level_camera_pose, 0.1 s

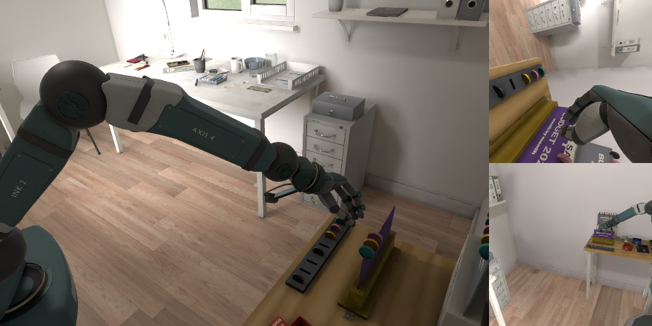R 213 503 569, 53 76 -37, 58 0 82, 12, tips 14 33 124, 20 60 126, 4 60 125. Base. Camera 659, -3 52 85, 100 5 0
R553626392553576463558500582012t500500500i500500500m500500500 B500500500

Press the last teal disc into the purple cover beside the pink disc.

R554629404544584467560500580012i501500500m500500501
